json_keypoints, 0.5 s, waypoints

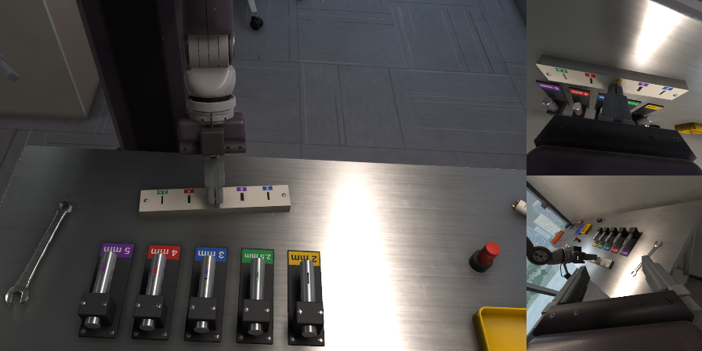R 358 -84 985, 53 76 -39, 65 -65 -38, 94. L 392 230 839, 51 6 -86, -10 99 0, 1. Camera 803 285 1443, -60 3 -80, -2 100 5
{"right": {"points": [294.4, -174.3, 1031.1, 320.5, -46.4, 1006.3, 395.0, -120.9, 962.7]}, "left": {"points": [330.8, 223.4, 941.6, 391.2, 240.5, 838.8, 393.3, 219.7, 838.8]}}

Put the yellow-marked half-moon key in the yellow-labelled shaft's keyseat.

{"right": {"points": [294.2, -174.5, 1031.2, 320.3, -46.6, 1006.4, 394.8, -121.0, 962.8]}, "left": {"points": [350.7, 244.2, 971.4, 411.5, 259.5, 868.6, 413.2, 239.6, 868.5]}}
